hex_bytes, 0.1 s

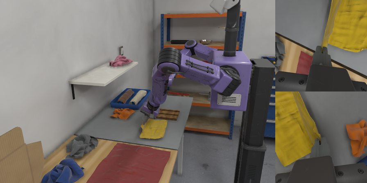R 73 615 1492, -55 81 -22, -79 -42 44, 3. L 18 613 1257, -38 87 31, 88 45 -17, 2. Base. Camera 732, -1 32 95, 100 3 0

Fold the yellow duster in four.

7FC87784383880C801F6E7FA7868447E57FC7FEF7E800800800
